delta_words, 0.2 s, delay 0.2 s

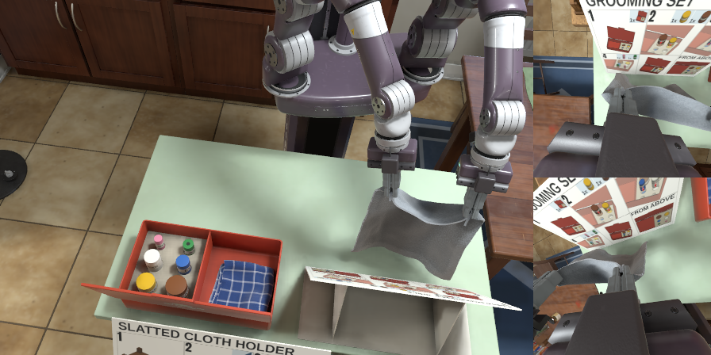R 299 844 577, 18 94 -29, -93 26 26, 6. L 462 846 527, 1 94 -33, -96 11 28, 6. Base. Camera 1155, 2 81 58, 100 -3 0

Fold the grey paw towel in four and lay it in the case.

R right 12 down 60 away 42 tipaway 3 open 1 L right 13 down 61 away 42 tipaway 3 open 1 B500500500
